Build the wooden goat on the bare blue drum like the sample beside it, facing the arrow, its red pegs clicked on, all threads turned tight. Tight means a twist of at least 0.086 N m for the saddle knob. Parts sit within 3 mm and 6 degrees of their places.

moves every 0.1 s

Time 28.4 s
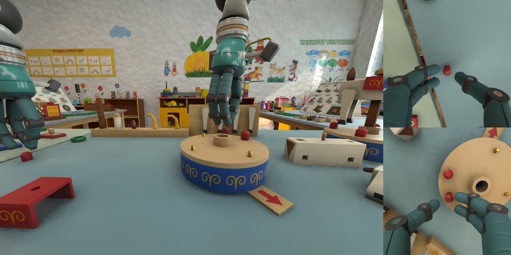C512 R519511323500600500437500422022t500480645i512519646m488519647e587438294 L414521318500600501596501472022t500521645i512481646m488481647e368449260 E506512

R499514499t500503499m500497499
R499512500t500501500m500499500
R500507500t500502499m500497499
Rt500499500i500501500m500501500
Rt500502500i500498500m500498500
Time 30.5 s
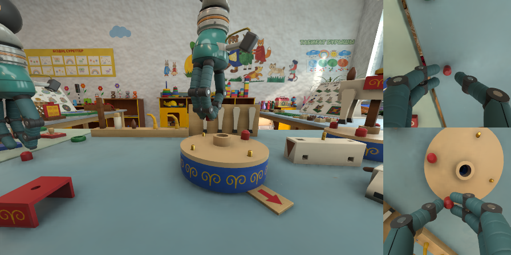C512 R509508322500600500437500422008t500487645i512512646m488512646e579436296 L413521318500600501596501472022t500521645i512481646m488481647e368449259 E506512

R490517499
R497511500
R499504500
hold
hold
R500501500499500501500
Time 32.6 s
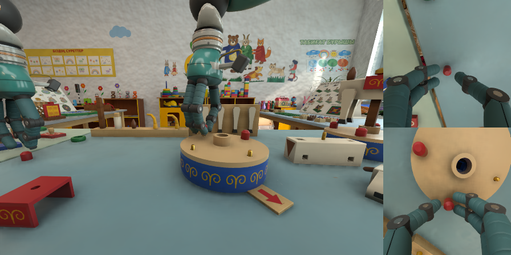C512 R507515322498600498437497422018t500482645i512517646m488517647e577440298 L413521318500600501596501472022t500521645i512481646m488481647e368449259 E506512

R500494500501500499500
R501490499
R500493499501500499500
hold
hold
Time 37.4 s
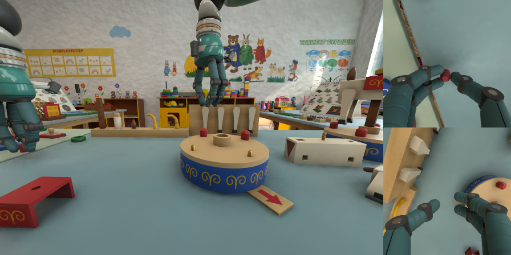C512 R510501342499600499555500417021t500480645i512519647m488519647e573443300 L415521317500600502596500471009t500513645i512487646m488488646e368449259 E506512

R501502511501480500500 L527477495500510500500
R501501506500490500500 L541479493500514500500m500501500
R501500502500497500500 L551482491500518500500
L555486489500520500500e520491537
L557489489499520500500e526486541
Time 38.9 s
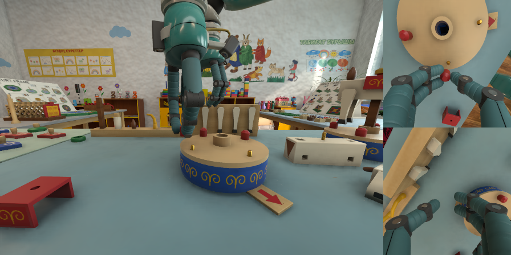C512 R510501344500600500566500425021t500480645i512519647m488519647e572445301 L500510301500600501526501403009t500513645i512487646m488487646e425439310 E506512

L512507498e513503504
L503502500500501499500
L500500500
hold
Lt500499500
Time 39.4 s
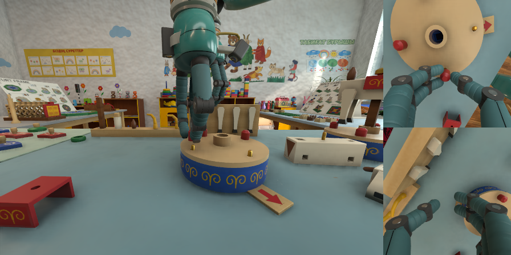C512 R510501344499600500566500425021t500480645i512519647m488519647e572445301 L502511301501600501524501403009t500513645i512487646m488487646e428440312 E506512

L499501500502500500500
L499502500504500500500m500501500
L500503500
L500503500
L500504500
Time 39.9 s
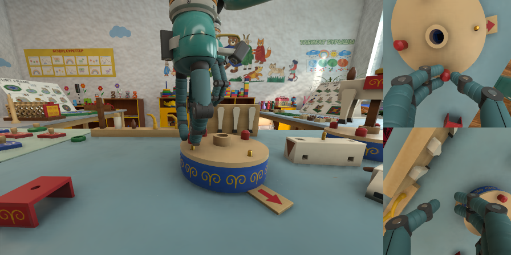C512 R510501344499600500566500425021t500480645i512519647m488519647e572445301 L502512301501600504524504403009t500513645i512487646m488487646e429440312 E506512

L500504500t500499500
L499504500t500499500m500501500
L499503500t500501500i500499500m500499500
L500502500
hold
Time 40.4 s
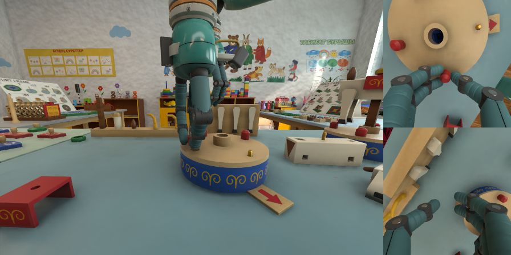C512 R510501344499600500566500425021t500480645i512519647m488519647e572445301 L502514301501600504524504403010t500514645i512486646m488487646e429441312 E506512

Lt500503500i500498500m500497500
Lt500504500i500497500m500496500
hold
hold
Lt500501500
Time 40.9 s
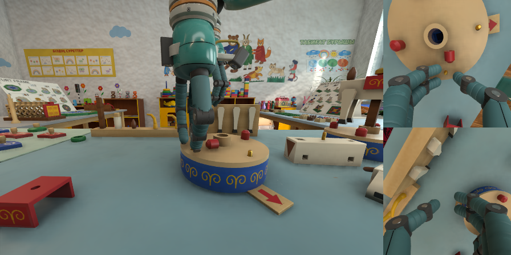C512 R510501344499600500566500425021t500480645i512519647m488519647e572445301 L502514301501600504524504403017t500518645i512483646m488483646e429441312 E506512

hold
L500495501498500500500
L500490501496500500500
L500492501
hold
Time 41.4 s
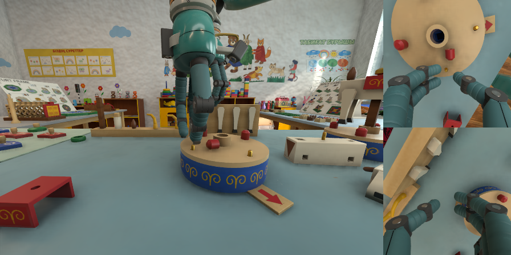C512 R510501344499600500566500425021t500480645i512519647m488519647e572445301 L502511301501600501524500403018t500518645i512483646m488483646e428440312 E506512

hold
hold
hold
L501499500500490500500t500503500i500497500m500497500
L501498500500477500500
L502497500500468500500e503491497
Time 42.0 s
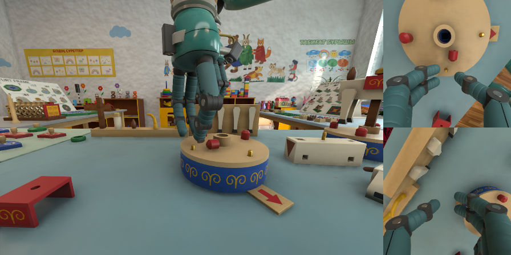C512 R510501344499600500566500425021t500480645i512519647m488519647e572445301 L503511301501600501545500411022t500520645i512481646m488481647e428440311 E506512

L502496500500462500500m500499500
L501496500500459501500
L501496500500459501500e504490497
L502497501500459501500e505488496
L503497501500459500500
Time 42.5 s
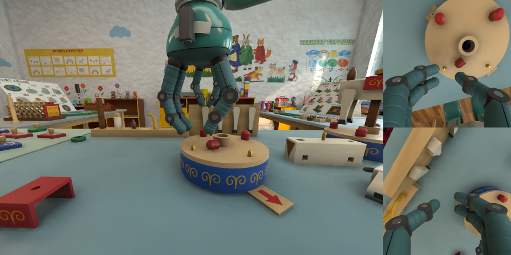C512 R510501344499600500566500425021t500480645i512519647m488519647e572445301 L504509301500600501595501468023t500521645i512480646m488480647e431434309 E506512

L502497500500458500500
L502498500499458501500
L503499501499459501500e506490496
L504500501499459500500
L504501501500459500500
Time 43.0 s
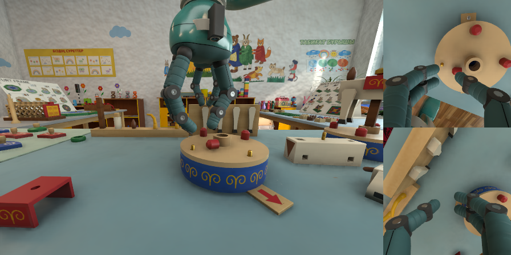C512 R510501344499600500566500425021t500480645i512519647m488519647e572445301 L505508302500600499589501545023t500521645i512480646m488480647e433429308 E506512

L503502500499459501500
L503501500499459500500e504492496
L504501501500459500500
L504501501499460500500e506490495
L504501501499462500500
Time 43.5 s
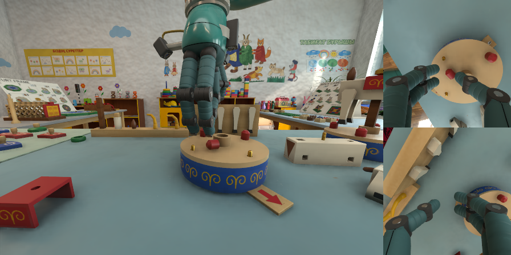C512 R510501344499600500566500425021t500480645i512519647m488519647e572445301 L507509302502600497532502595023t500521645i512480646m488480647e435425306 E506512

L503501500499469500500
L502501500499477500500e499506503
L501501501500488500500
L500501501500496500500
hold
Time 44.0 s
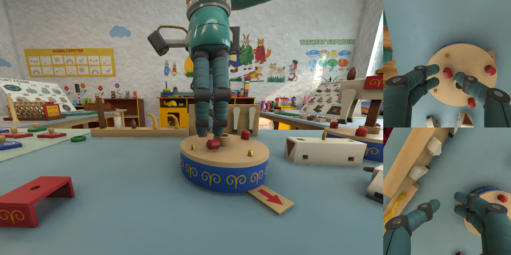C512 R510501344500600500566500425021t500480645i512519647m488519647e572445301 L508509302503600497504503600023t500521645i512480646m488480647e436425306 E506512

hold
L500506499501501501500
L499511499502501501500
L499511499502500500500
L500509500501500500500
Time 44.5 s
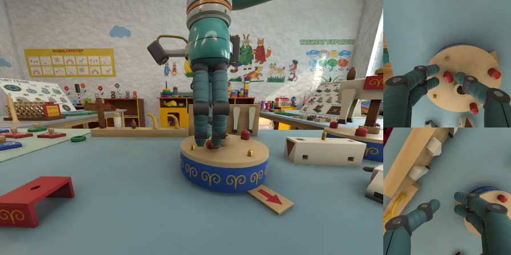C512 R510501344499600500566500425021t500480645i512519647m488519647e572445301 L508513302502600499504501600023t500521645i512480646m488480647e437426306 E506512

L500509500
L500508500
L500505500
hold
Lt500501501
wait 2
L500500500
L500499500t500497501i500503500m500504500
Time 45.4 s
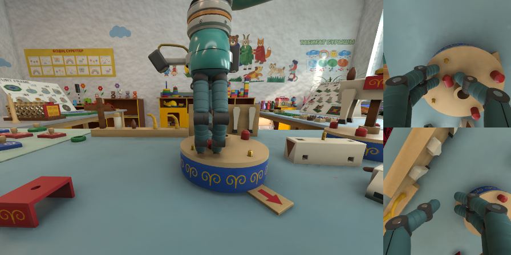C512 R510501344499600500566500425021t500480645i512519647m488519647e572445301 L508515302502600499504500600023t500521645i512480646m488480646e438427307 E506512

Lt500498500i500501500m500502500
Lt500497499i500502500m500502500
Lt500497499i500502500m500502500
hold
Lt500500501m500501500
Lt500499500i500501500m500502500
Lt500498500i500502500m500503500
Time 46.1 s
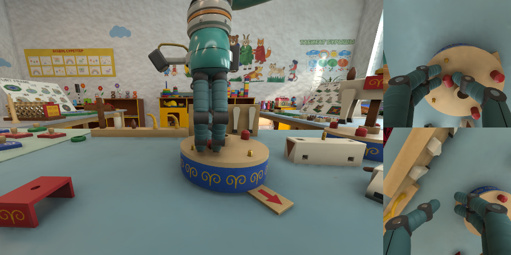C512 R510501344499600500566500425021t500480645i512519647m488519647e572445301 L508515302502600499504501600016t500517645i512483646m488484646e438427307 E506512

Lt500496500i500504500m500504500
Lt500497500
Lt500498499i500501499m500502499
Li500499500
Lt500497499i500501500m500503499
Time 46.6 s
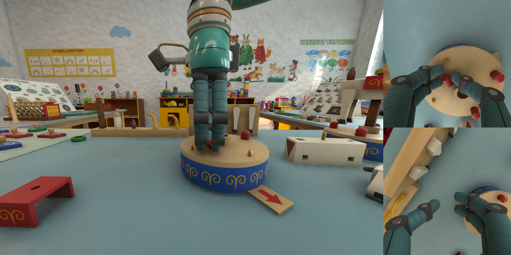C512 R510501344499600500566500425021t500480645i512519647m488519647e572445301 L508515302502600499504501600011t500514645i512486646m488486646e438427307 E506512

L500497500
L500494500t500498500
L500491500m500504499
L500489499
L500487499
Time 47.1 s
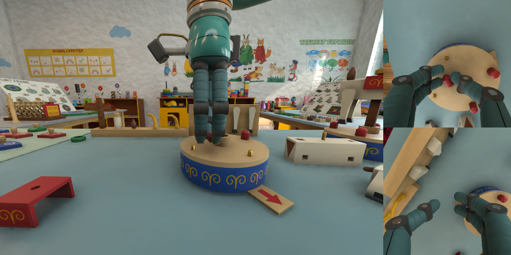C512 R510501344499600500566500425021t500480645i512519647m488519647e572445301 L508512302502600499504501600009t500514645i512488646m488486647e437426306 E506512

L500486500
L500491501
hold
hold
hold
hold
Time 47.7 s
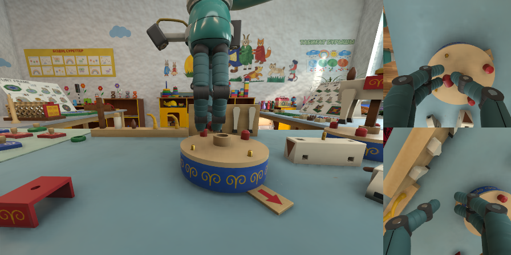C512 R510501344499600500566500425021t500480645i512519647m488519647e572445301 L508508302502600499504501600009t500514645i512488646m488487647e436424305 E506512

L499500499500498501500
L493501495497490505500
L485502491493480509500
L479503488490471512500
L474504486487465513500
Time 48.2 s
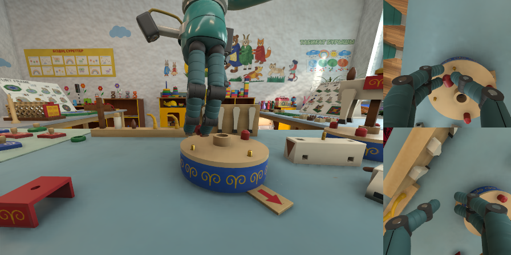C512 R510501344499600500566500425021t500480645i512519647m488519647e572445301 L502509298491599489476509597009t500514645i512488646m488487647e436424305 E506512

L472504486485463512500
L471504489483463511500e476508501
L470502496481463508500e466511499
L468501503480463505500
L466502507480464502500
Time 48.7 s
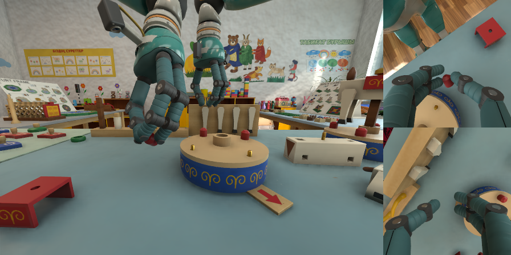C512 R510501344499600500566500425021t500480645i512519647m488519647e572445301 L485510294497587450417526550009t500514645i512488646m488487647e420430305 E506512

L466502508481464499500
L468504510481464496500
L471508513481464494500
L475512518482464491500
L478514521484463489500
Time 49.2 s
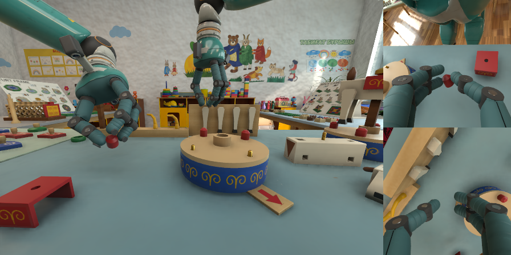C512 R510501344499600500566500425021t500480645i512519647m488519647e572445301 L469513300546562437412540474009t500514645i512488646m488487647e391444294 E506512

L479515522486464487500
L480516520488466486500e472520474
L485517515492473488500e482513481
L490517510495482492500
L496511505498491496500
